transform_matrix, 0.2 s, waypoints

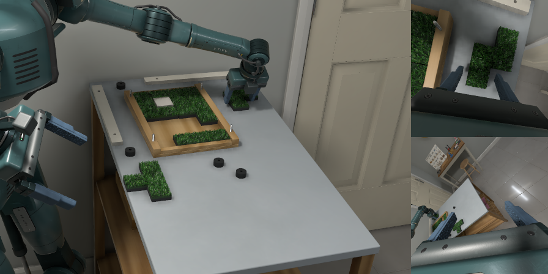R 332 -337 368, 70 40 -59, 18 -90 -40, 110. L 474 616 29, -22 36 -91, 86 52 0, 71. Base. Camera 684 -1178 1001, -14 84 -53, 98 21 7
right matrix: 0.694 0.176 0.698 0.332 -0.176 -0.899 0.401 -0.337 0.698 -0.401 -0.593 0.368; gripper: 0.110
left matrix: -0.466 0.857 -0.221 0.474 0.778 0.516 0.359 0.616 0.422 -0.005 -0.907 0.029; gripper: 0.071
base: 0.000 0.000 0.000

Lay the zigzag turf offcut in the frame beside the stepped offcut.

left matrix: -0.465 0.857 -0.221 0.474 0.778 0.515 0.360 0.617 0.423 -0.004 -0.906 0.027
